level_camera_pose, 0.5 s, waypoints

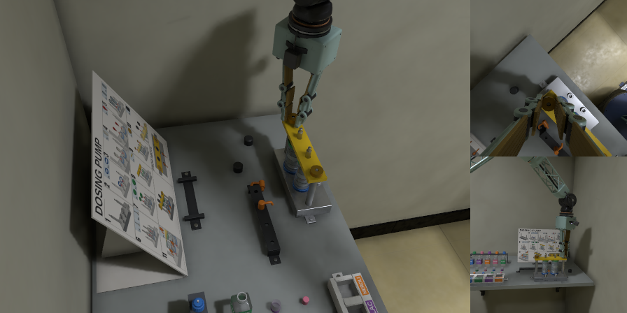R 171 718 824, 0 100 0, 79 0 -62, 26. Base. Camera 885, 3 73 68, 100 -4 0
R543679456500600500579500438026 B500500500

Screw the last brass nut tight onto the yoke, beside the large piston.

R543679456500600500511500401017
